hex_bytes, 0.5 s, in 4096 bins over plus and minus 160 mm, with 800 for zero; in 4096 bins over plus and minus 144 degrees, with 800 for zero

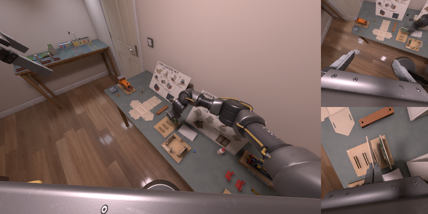R 87 690 471, -15 97 21, 82 0 58, 1. L -353 141 293, 8 86 51, 76 28 -58, 110. Base. Camera 806, 0 76 65, 100 0 0

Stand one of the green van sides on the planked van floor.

6BF7994E37627F3A78FFF800800800800800800000800800800
